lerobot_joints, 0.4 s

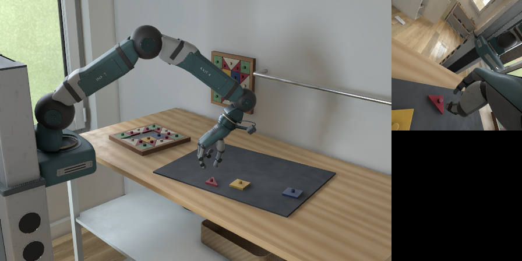R joints 30 48 80 88 169, 464 -239 72, 5 10 -99, -93 36 -1, 13, tips 16 27 124, 15 67 125, 7 43 74. Torso joints 572. Base. Camera -488 -1322 710, 60 73 -34, 77 -64 0
{"j1.pos": 29.6, "j2.pos": 48.5, "j3.pos": 80.0, "j4.pos": 88.4, "j5.pos": 169.1, "grip.pos": 13, "thumb_x.pos": 15.8, "thumb_y.pos": 27.1, "thumb_z.pos": 124.5, "index_x.pos": 15.4, "index_y.pos": 66.5, "index_z.pos": 125.2, "middle_x.pos": 6.6, "middle_y.pos": 43.1, "middle_z.pos": 74.1, "t1.pos": 572.4, "forward.pos": 0.0, "left.pos": 0.0, "turn_left.pos": 0.0}

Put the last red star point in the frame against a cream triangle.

{"j1.pos": 30.2, "j2.pos": 49.7, "j3.pos": 78.9, "j4.pos": 88.5, "j5.pos": 170.3, "grip.pos": 13, "thumb_x.pos": 15.7, "thumb_y.pos": 27.2, "thumb_z.pos": 124.5, "index_x.pos": 15.1, "index_y.pos": 66.3, "index_z.pos": 124.9, "middle_x.pos": 6.6, "middle_y.pos": 43.3, "middle_z.pos": 73.7, "t1.pos": 572.4, "forward.pos": 0.0, "left.pos": 0.0, "turn_left.pos": 0.0}
